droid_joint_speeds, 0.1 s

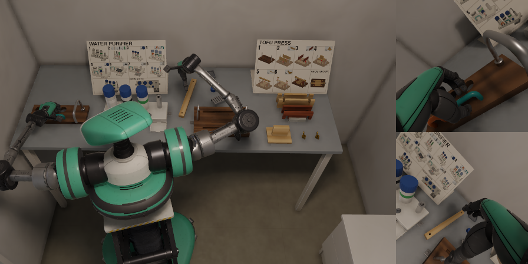R joints 96 81 -56 120 -98 88 -144, 462 -317 306, 0 0 -100, 100 1 0, 96, tips 15 -12 123, 21 106 124, 4 106 125, -13 107 122, -28 104 102. L joints 58 71 -61 97 64 -28 16, 612 330 55, 29 -9 -95, -92 26 -30, 27, tips 15 -26 125, 23 -67 125, 6 -67 125, -10 -40 66, -22 -39 60. Torso joints 216. Base. Camera -725 -74 1533, 57 -15 -80, -25 -97 1

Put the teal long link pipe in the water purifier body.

[0.00, 0.00, 0.00, 0.00, 0.00, 0.00, 0.00, 0.00, 0.000, 0.000, 0.000, 0.000, 0.000, 0.000, 0.000, 0.000, 0.000, 0.000, 0.000, 0.000, 0.000, 0.000, 0.000, 0.00, 0.00, 0.00, 0.00, 0.00, 0.00, 0.00, 0.76, -0.001, -0.040, 0.000, 0.000, 0.011, 0.010, 0.000, 0.021, 0.005, 0.000, 0.000, 0.000, 0.000, 0.000, 0.000, 0.000, 0.000, 0.000, 0.00]
